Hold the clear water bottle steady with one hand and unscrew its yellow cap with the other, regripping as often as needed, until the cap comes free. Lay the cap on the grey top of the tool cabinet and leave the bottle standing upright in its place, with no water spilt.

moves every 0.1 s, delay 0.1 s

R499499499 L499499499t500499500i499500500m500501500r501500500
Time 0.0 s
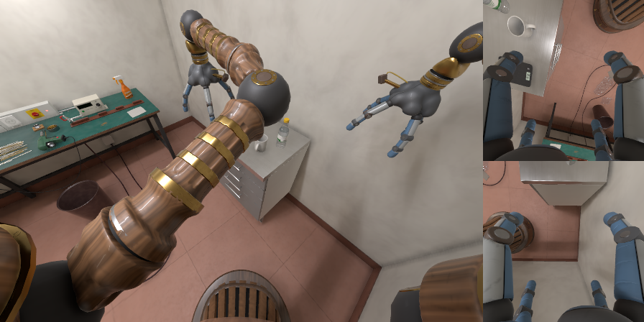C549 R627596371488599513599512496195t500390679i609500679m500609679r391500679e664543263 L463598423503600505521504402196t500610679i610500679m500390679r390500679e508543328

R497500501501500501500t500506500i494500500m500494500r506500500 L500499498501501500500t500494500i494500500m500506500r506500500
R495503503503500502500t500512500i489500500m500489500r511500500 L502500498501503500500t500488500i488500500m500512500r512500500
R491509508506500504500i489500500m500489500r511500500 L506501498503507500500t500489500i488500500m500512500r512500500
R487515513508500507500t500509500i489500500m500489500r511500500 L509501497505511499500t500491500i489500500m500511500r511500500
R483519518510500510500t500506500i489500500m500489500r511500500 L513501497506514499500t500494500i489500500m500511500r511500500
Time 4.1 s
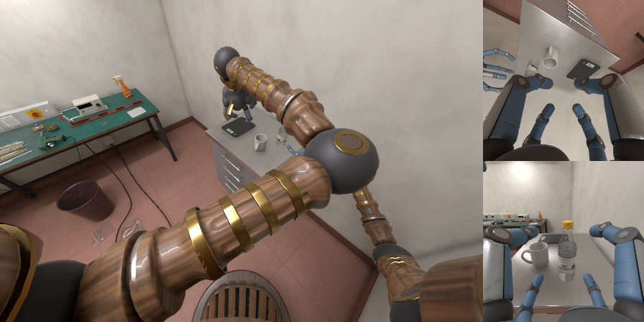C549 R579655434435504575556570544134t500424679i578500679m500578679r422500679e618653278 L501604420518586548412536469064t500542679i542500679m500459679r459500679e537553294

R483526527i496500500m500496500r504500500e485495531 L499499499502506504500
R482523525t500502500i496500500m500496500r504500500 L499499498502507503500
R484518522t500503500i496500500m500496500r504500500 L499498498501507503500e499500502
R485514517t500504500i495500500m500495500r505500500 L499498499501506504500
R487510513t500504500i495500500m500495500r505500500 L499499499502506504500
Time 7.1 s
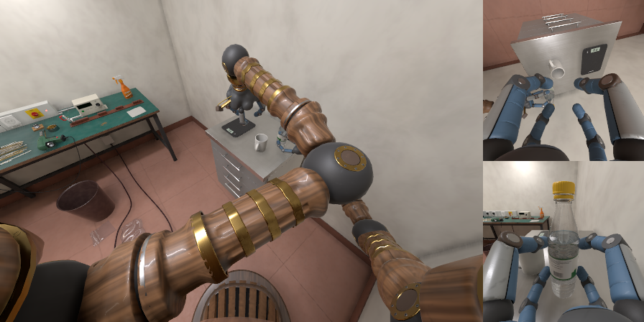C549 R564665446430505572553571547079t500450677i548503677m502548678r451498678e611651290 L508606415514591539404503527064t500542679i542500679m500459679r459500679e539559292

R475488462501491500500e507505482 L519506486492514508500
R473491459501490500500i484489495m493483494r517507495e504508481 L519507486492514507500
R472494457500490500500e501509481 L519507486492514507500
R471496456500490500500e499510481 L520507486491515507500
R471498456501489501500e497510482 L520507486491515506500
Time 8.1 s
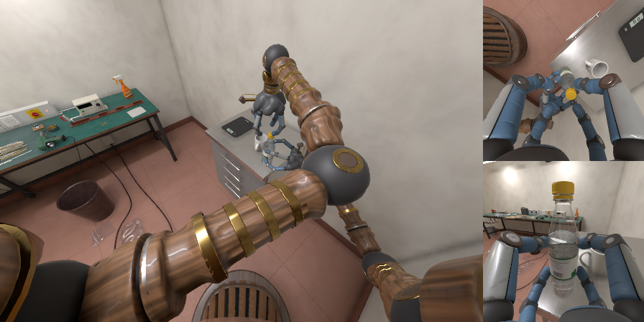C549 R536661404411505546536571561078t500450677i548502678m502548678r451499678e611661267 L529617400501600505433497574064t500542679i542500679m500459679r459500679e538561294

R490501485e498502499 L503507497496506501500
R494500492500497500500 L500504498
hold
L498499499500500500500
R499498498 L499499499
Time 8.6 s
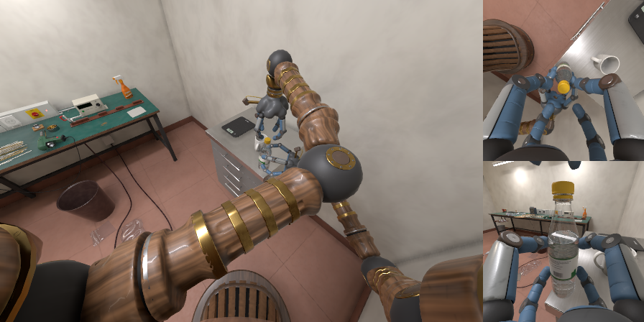C549 R532662399409505541532571563078t500450677i548502677m502548678r451499678e611662266 L530620399500600500438500579064t500542679i542500679m500459679r459500679e537562295

Ri485486495m490483494r517509494
L499501499t500494500i495500500m500505500r505500500
L499503499
L500508499i495500500m500506500r506500500
L500514499t500494500i494500500m500506500r506500500
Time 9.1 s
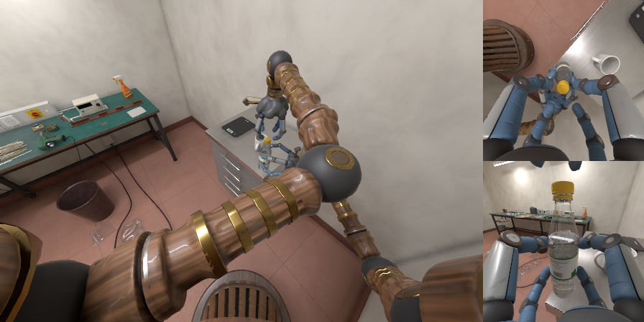C549 R532662398409505541532571563078t500450677i548502678m502548678r451499677e611662266 L531621399500600500438500579055t500537679i538500679m500462679r462500679e537563295

L500517499t500495500i495500500m500506500r506500500
Rm489483494r517510494 L499516499t500495500i494500500m500506500r506500500
L499512498t500494500i494500500m500506500r506500500
L499507498t500495500i494500500m500506500r506500500
L499503499t500495500i494500500m500506500r506500500
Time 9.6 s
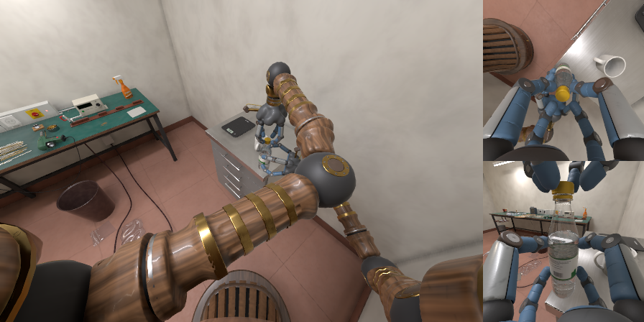C549 R532662398409505541532571563078t500450677i548502678m502548678r451499677e611662266 L531629399499600500438500579039t500529679i530500679m500470679r470500679e537568295

Lt500494500i494500500m500506500r506500500
L499499499500500501500t500495500i494500500m500506500r506500500
Rm488483494r518511494 Lt500494499i499500499m500506499r506500499
Lt500499499m500501499r506500499
R499498499501500500500 Lt500495497i492500496m500508496r506500497
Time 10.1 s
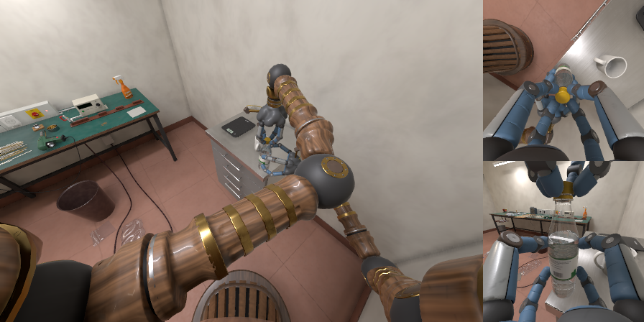C549 R532662398409505541532571563078t500450677i548502678m501548678r451499677e611662266 L531630399499600500438499579028t500523680i526500680m500476680r478500680e537569295

Lt500488494i479500491m500519490r516500491
Lt500483491i473500486m500526485r522500486
L498499499m500525486r522500487
hold
Lm501524487
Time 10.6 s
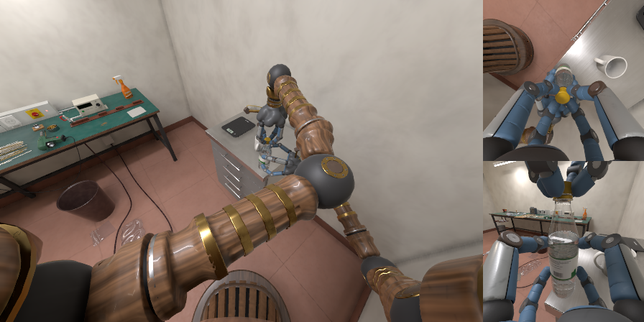C549 R532662399409505541532570563078t500450677i548502678m501548678r451499677e611662266 L531630399499600500438499579025t500522679i524500679m499477679r480500678e537569295

hold
hold
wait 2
L499498498
hold
Lm502524487r521499488
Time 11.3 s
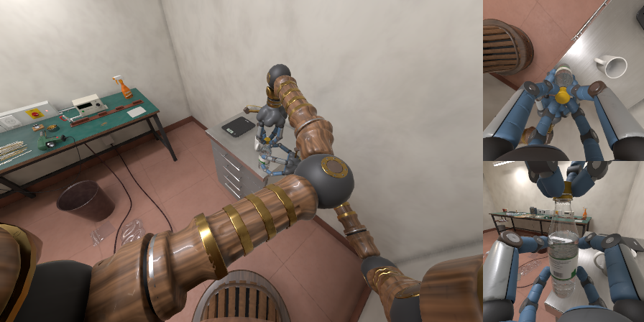C549 R532662399409505541532570563078t500450677i548501678m501548678r451499677e611662266 L531630399499600500438499579025t500522679i524500679m499478679r480500678e537569295

L499498499
hold
Rm487483494r518512494 L498498499501499500500
L498498499501491500500
L499498499500481499500e498496503
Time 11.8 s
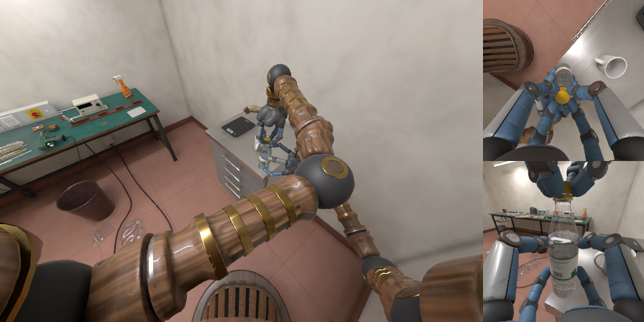C549 R532662399409505541532570563078t500450677i548501678m501548678r451499677e611662266 L531630399499600500436499577025t500522679i524500679m500477679r480500678e538569295

L499498499500474499500
L498498499501469500500r520502489
L498498499501464500500t500482490i471495484m497527484r522505487
L498497499500461500500t500480489i469492482m493530482r525508485e498497503
L498497499500457500500t501478487i466488479m490532480r526511483
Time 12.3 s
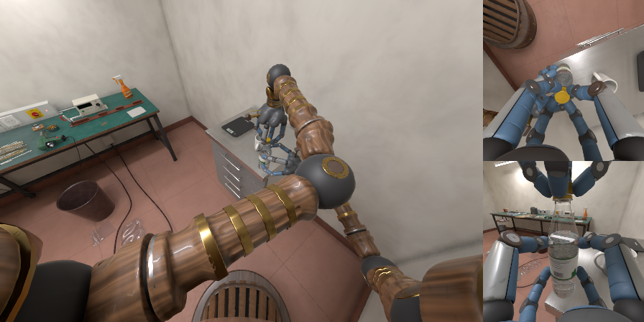C549 R532662398409505540532570564078t500450677i548501678m502548678r452500677e611662267 L531630400499600500405499530024t500521678i524508679m508478679r482493677e537568295

L498497499501453500500t501479487i467485479m486532479r526515483
L498497498501451500500t501479487i467482479m483532479r525517483e499498502
Rm487482493r516512495 L498497498501452499500t501479487i467482479r525517483
L498497498501452500500t501478487i469488480m494532479r531511480
L498498499500452500500t501478487i472495482m504532480r533504479e498499505
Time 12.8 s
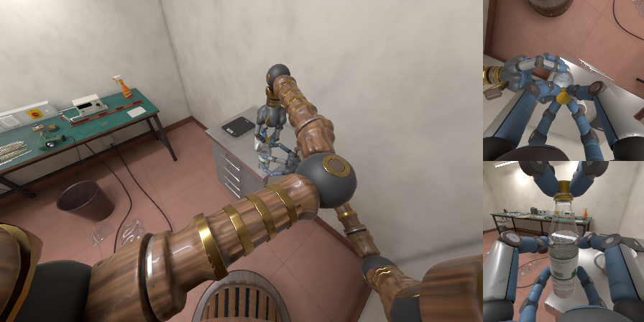C549 R532662399409505541532571563078t500450677i548502678m501548678r452499677e611662267 L530630399499600500416499445024t500521678i520496678m492478679r477505679e538568295

L498498499500453500500t501479487i474503483m512531480r534496478
L498497499501453500500i475506484m514531480r534493478e498499505
L498497499501453500500i475506484
L498497498501453499500e499499504
L498498498501453499500i472503482m510531480r533496479
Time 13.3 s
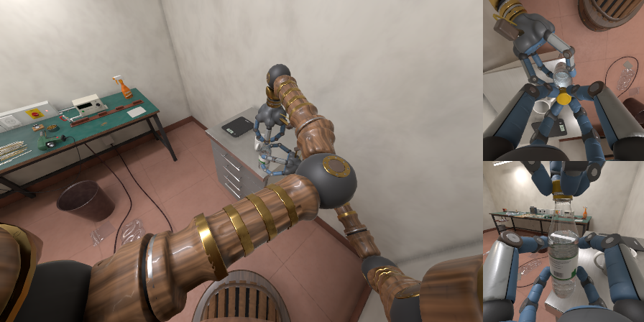C549 R532662399409506541533571563078t500450677i548501678m501548678r451500677e611662266 L530630399498600500492500400024t500522678i522497678m495478679r478503679e538568295

L499497498501453500500e499499503
L499498498500452500500
L499498498500452500500t500478487i468500480m504532480r530499480e498499504
L499498498501453500500
L500497498501453500500e499500503
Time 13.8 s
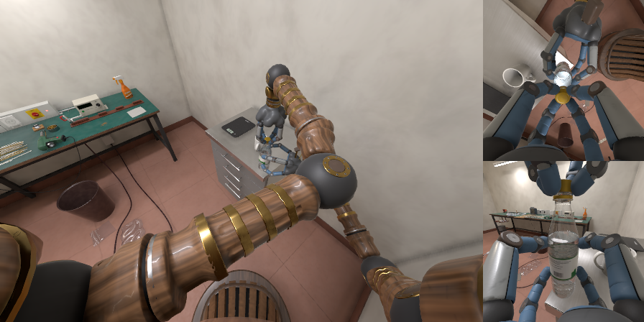C549 R532662399409505541532571563078t500450677i548501678m501548678r451499678e611662266 L530630399499600500575501433024t500522678i524500679m500478679r480500678e538568294

L500498498500453500500
L499498499501453500500e499499504
L499498499501453500500
L500497499500453500500e498499504
L499498499500453500500
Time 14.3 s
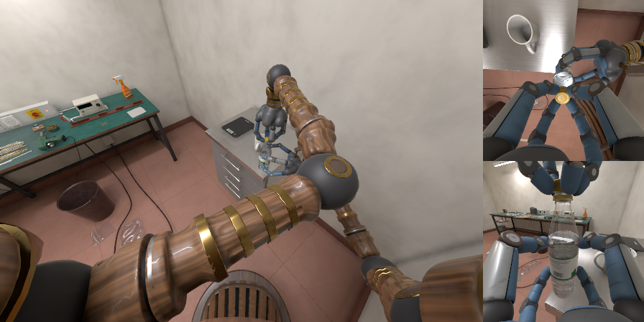C549 R532662399409505541532571563078t500450677i548501678m501548678r451500678e611662266 L531630399499600500598501518024t500521678i524500679m500478679r480500678e538567294

Re499500502 L499498499501453500500e498499504
L499498499501453500500
L499497499501453500500e499500504
L499498499501453500500
L499499499500458499500e498500505
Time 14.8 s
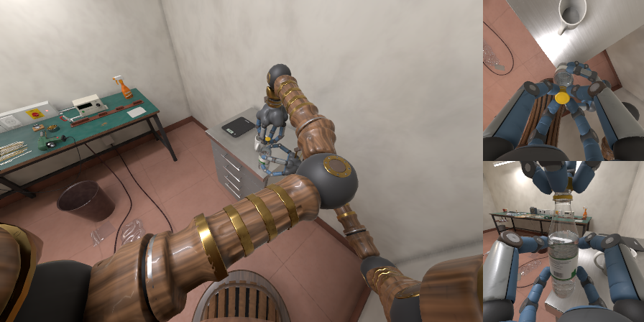C549 R532663399409505541532570563078t500450677i548501678m501548678r451500678e610662266 L531630399499600500546500589024t500521678i524500679m500478679r480500678e538567294

L499499499500466499500
L499497499500479500500
L499495499
L499493499r529500482
L498493499501500500500t500482490i473500485m504527484r523500486
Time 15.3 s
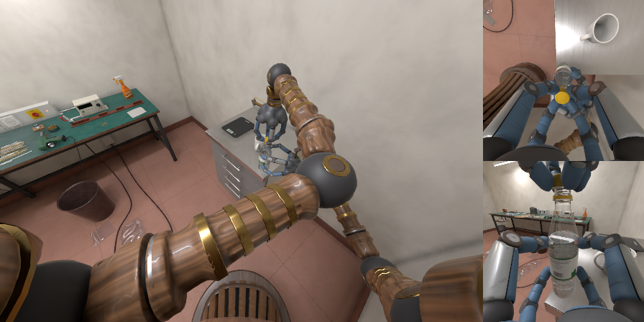C549 R532663399409505541532570563078t500450677i547501678m501548678r451500678e610662266 L531629399499600500505500600024t500521678i524500679m500478679r480500678e538567295

Lt500484492i476500487m504524486r520499489
L499498498
Li475500486
L499499499
hold
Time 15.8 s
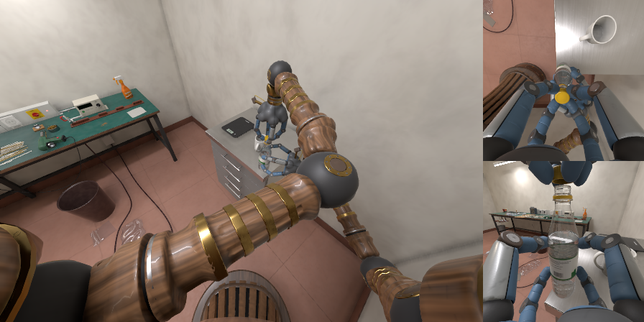C549 R532663399409505541532570563078t500450677i547501678m501548678r451500678e610662266 L531627399499600500505500600025t500522679i524500680m501478679r480500678e538567294

R501498501500501500500
R503497504500502500500
R506497510500503500500t500511497i485487494r517512494
R510496516500504500500
R514495523500505500500e507494515 L499496500500501500500
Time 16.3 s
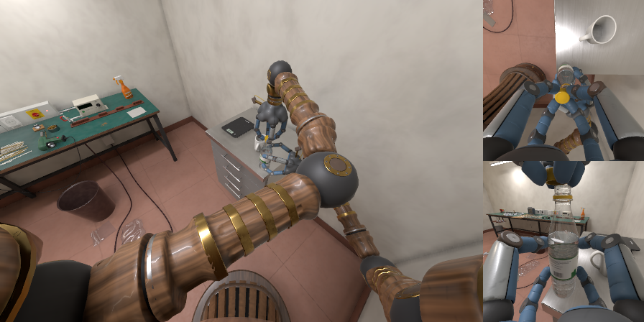C549 R535662402410505544534570562078t500450677i547501678m501548678r451500678e611661268 L531627399499600500505500600025t500522679i524500680m501478679r480500678e538567295

R519495529500507500500e508492518 L499492501500502500500t501483490i473499485m503526485r521500488e496493508
R522496534500508500500e505491519 L499493507500504500500t501484491i475499486m503524486r520500489
R525496538500510500500e503489522 L499498514500506500500t501484491
R524498539500510500500e501489522 L498517515499509500500t501484491
R524499538500510499500e500489522 L499535512500510499500
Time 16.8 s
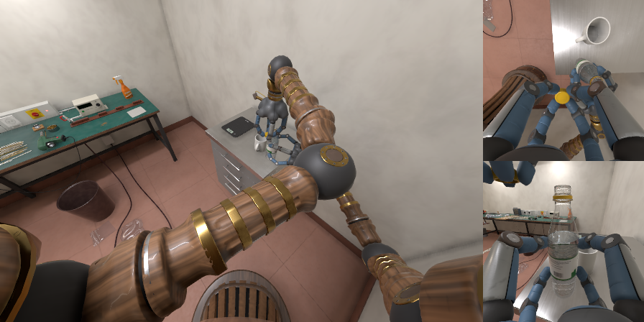C549 R547660421417505556543571556078t500450677i547501678m501548678r451500678e614655279 L531626404498600500513500599025t500522679i524500680m501478679r480500678e534565300

R522501535500509499500e498490521 L499546508500511499500t501482490i472499484m502527484r522500487
R521501532500509500500e497491521 L499549505500512499500t501480488i469499481m502530482r525500485
R519504529500508500500e496492519 L499549503501512499500t501478486i466499478m502533479r528500482
R517505526500507499500e494493519 L499548501501512499500t501478486
R515506522500507499500e493494517 L499545500501511499500t501478487m503533479
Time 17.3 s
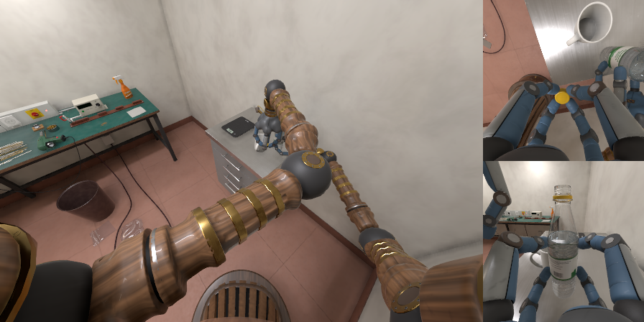C549 R560662440426506567551571549078t500450677i547501678m501548678r451500678e613650289 L532652408499600499535501594024t500521678i524500679m500478679r480500678e532579303

R512507519500506500500e493494515 L499542500501510500500t501478487i467500479
R509509515501505500500 L498539500500509500500
R507509512500505500500 L498536499500509499500
R505509508500504499500 L499531499501508499500
R503507504500503499500 L500527498501507499500
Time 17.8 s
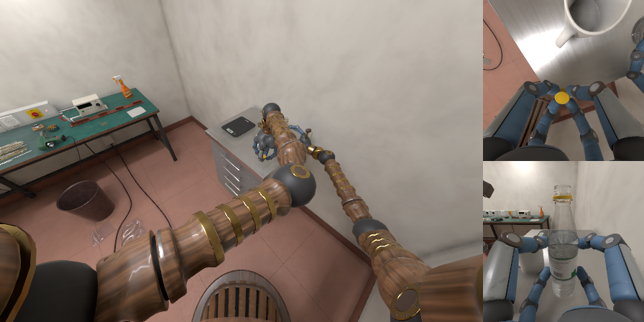C549 R566668450433506574555571544078t500450677i547501678m501548678r451500678e609649294 L531675409499600499552501586024t500521678i524500679m500478679r481500678e529591305

R501506501500502500500 L499523498500506499500t501482490i472500483m503528483r522500487e492510506
R500503500 L498520499500505500500t501485492i475500486m504524486r518500490
R499501499500501500500 L499515499501504500500t501483490i471500483m503527484r521500488
L498512499501503500500t501484491i474499485m503525486r518500490
L499509499500502499500t501484491
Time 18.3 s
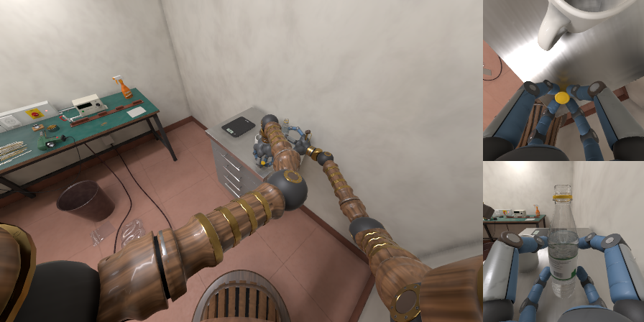C549 R567671452435506576556571543078t500450677i548501678m501548678r451500678e608650295 L532687409500600500560501580025t500522679i524500679m500478679r480500678e527596306

L499506499t501484491
L499502499
Lt501482490i472500484m503528483r522500488
Lt501480488i469500481m503531481r525500485
Lt501478487i466500479m503533478r527500483
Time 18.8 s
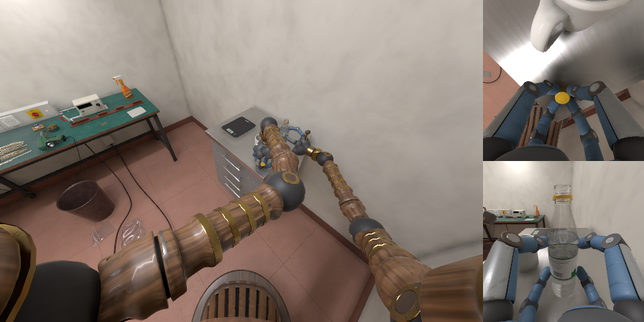C549 R567671452435506576556571543078t500450678i548501678m501548678r451500678e608650295 L532689409500600499561500579025t500522679i524500679m500478679r480500678e526597307

R499498499500500500500 L499499499t501478487
Lt501478487
Lt501478487
hold
hold
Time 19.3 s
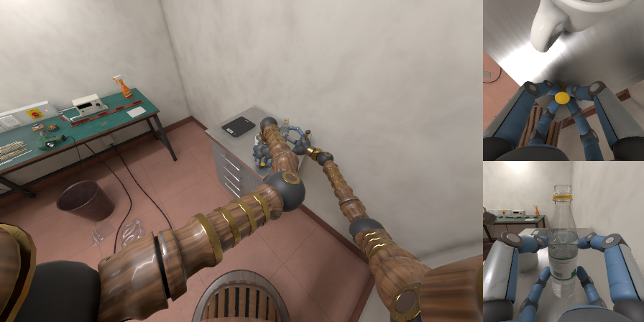C549 R567671452435506576556571543078t500450678i547501678m501548678r451500678e608650295 L532689409500600499561500579024t500521679i524500679m500478679r480500678e526597306

hold
hold
hold
Lt501478487
Rt500506498i492496497m496490497r509504497 Lt501487494i480500490m502519490r515500492
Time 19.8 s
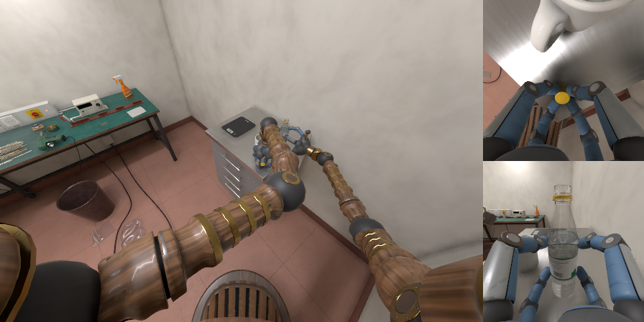C549 R567671452435506576556571543078t500450678i547501678m501548678r451500678e608650295 L532689409500600499561500579024t500521679i524500679m500478679r480500678e526597306

Rt500501500i499499500m499499500r501501500 Lt500499499i498500499m500502499r502500499
Rt500499500i501500500m500501500r499500500 Lt500501500i501500500m500499500r499500500
Rt500498500i501499500m499501500r498501500 Lt500501500i501500500m500499500r499500500
Rt500498500i501498500m499501500r498501500 Lt500501499i502500499m500499499r499500499
Rt500498500i502497500m498502500r498502500 Lt500502499i502500499m500498499r498500499
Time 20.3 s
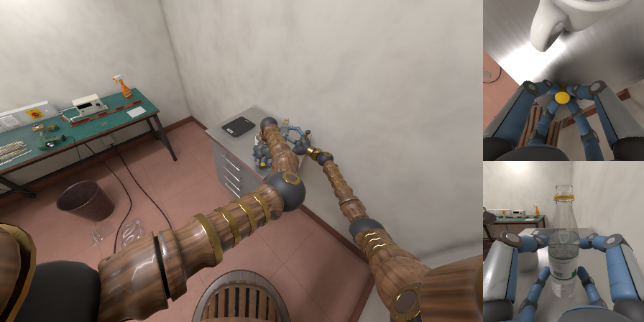C549 R567671452435506576556571543083t500448678i550504678m503551678r449498678e608650295 L532689409500600499561500579029t500524679i526500680m499476680r478500679e526597306

Rt500491500i511496500m498510500r491502500 Lt500508499i508500499m501492499r491500499
Rt500483500i519496500m497518500r483503500 Lt500512500i512500500m501488500r487500500
Rt500482500i521496500m497520500r480503500 Lt500509500i508500500m500491500r489500501
Rt500492501i511499501m499510501r489501501 Li503500500
Rt500500501i502500501r497499501 Lm500499500
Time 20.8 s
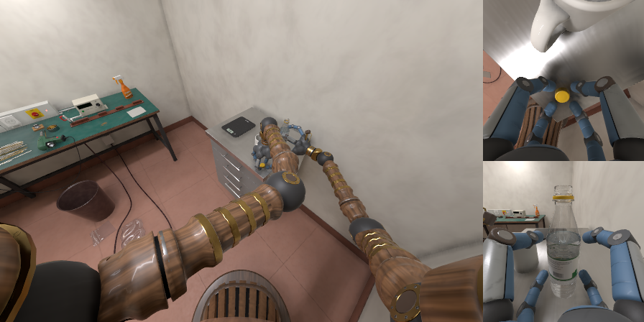C549 R567670452435506576556571543119t500430678i569499678m500568678r432501678e608650295 L532689409500600499561500579050t500535678i536500679m500465679r466500678e526597306

Rm500498501r502499501 Li499500500
Rm500498500
hold
Rr501500500
Le495508502
Le493515502
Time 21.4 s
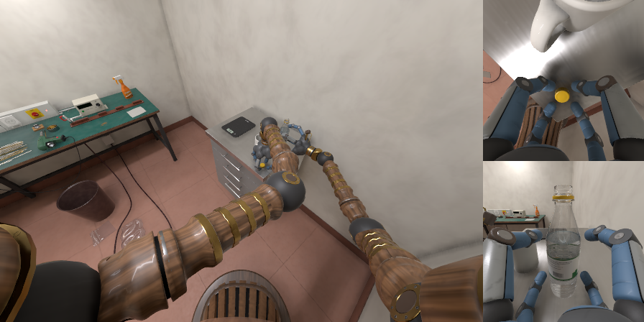C549 R567671452435506576556571543116t500432679i568500679m500568679r432500679e608650295 L532689409500600499561500579051t500535678i535500679m500465679r465500679e526598306

Le492516503
R500498497 L499496499e493513502
R503498494 L499491498e496507502
R508494488 L498481496502500499500
R514489481500500499500 L495469493504500498500
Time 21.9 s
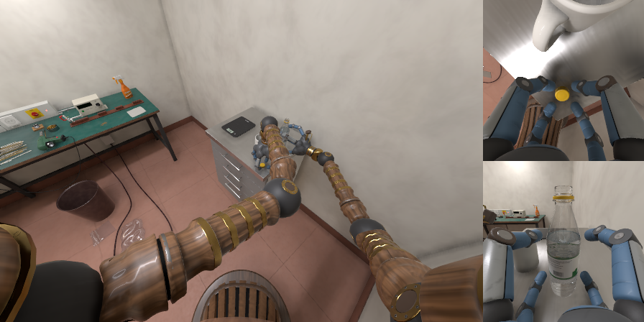C549 R569670450435506576556571543116t500432679i568500679m500568679r432500679e609651291 L532686408500600500561500579051t500535678i535500679m500465679r465500679e526603303

R519484476499500498500 L493462487507501496500
R522480473496499496500 L491461483510500494500
R524478471494499494500e536486478 L488463480513500493500e521496462
R526476469491499492500 L485465477514500492500
R527475467488499490500 L484467474514500492500
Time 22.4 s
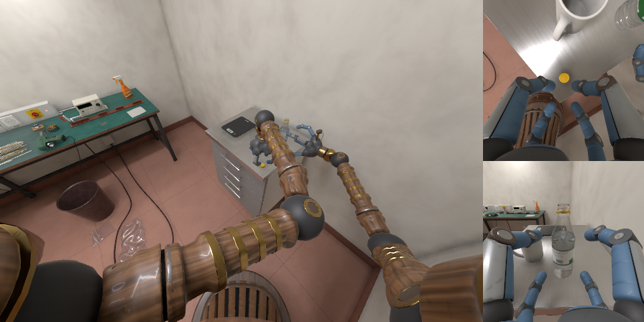C549 R580661437436516576561569537116t500432679i568500679m500568679r432500679e626647277 L527666401512598519560478577051t500535678i535500679m500465679r465500679e537600282

R525477469488499490500 L484470474514500493500
R522480473490499491500 L485475475512500494500
R515485480492499493500 L488483482508500495500
R509490488495499496500e517479497 L492490489505500497500
R504495495497500498500e508489501 L495496495
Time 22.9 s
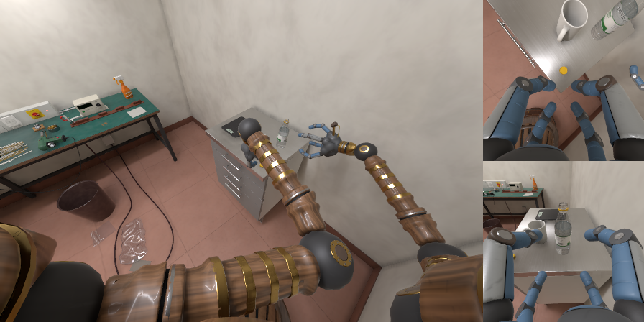C549 R592652423440538571572565525116t500432679i568500679m500568679r432500679e644632270 L521652391524589539556454569051t500535678i535500679m500465679r465500679e541602266

R501498498499500499500e502497502
L499499499
hold
hold
hold
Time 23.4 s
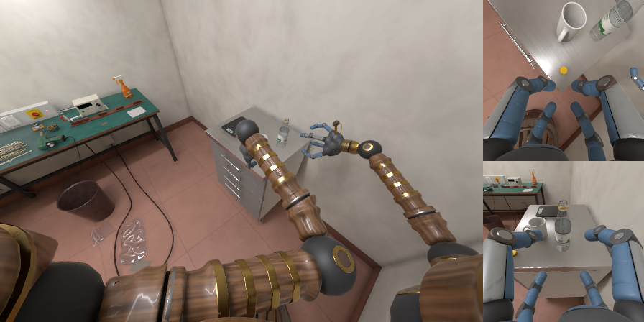C549 R593652422441540570572565524116t500432679i568500679m500568679r432500679e644631269 L520652390524589540556454569051t500535678i535500679m500465679r465500679e542602265

L499500499
hold
hold
hold
hold
hold
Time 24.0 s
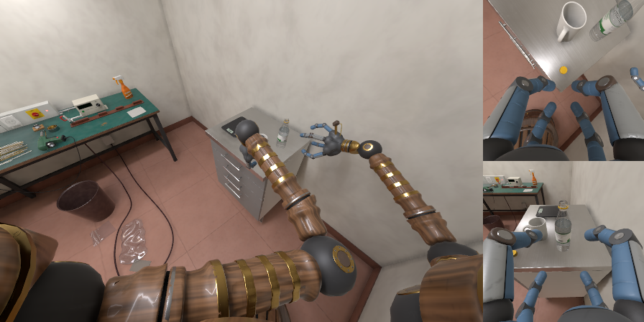C549 R593652422441540570572565524116t500432679i568500679m500568679r432500679e644631269 L520652390524589540556454569051t500535678i535500679m500465679r465500679e542602265

hold
hold
hold
hold
hold
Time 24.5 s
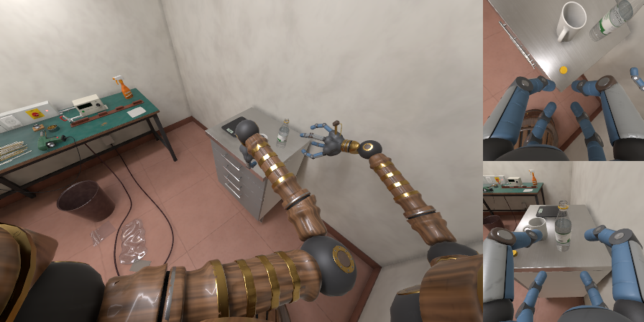C549 R593652422441540570572565524116t500432679i568500679m500568679r432500679e644631269 L520652390524589540556454569051t500535678i535500679m500465679r465500679e542602265

done
